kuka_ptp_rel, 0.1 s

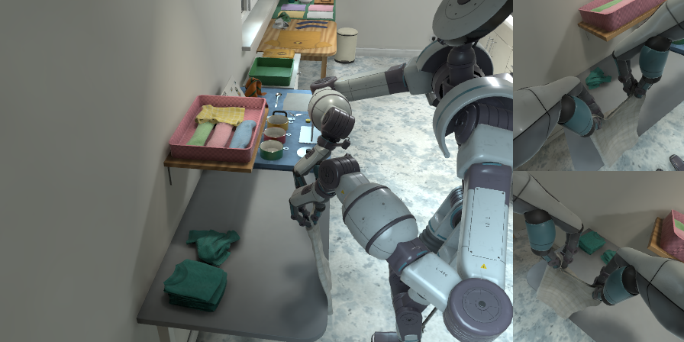R joints 78 27 -80 130 45 -91 88, 456 119 1022, -21 16 -96, 96 22 -17, 0, tips 23 51 154, 31 66 156, 7 62 154. L joints 26 65 -18 139 60 -79 45, 453 238 1021, -22 -16 -96, -96 20 18, 0, tips 17 -53 151, 27 -68 155, 5 -67 154. Torso joints 537. Base. Camera 456 1285 1892, 13 -82 -56, -99 -15 -1

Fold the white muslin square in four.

R: PTP_REL {A1 -1.29, A2 0.00, A3 0.20, A4 -0.23, A5 -2.25, A6 -0.16, A7 -0.56}
L: PTP_REL {A1 -0.87, A2 -0.25, A3 -0.08, A4 -0.30, A5 -1.61, A6 1.41, A7 -0.40}
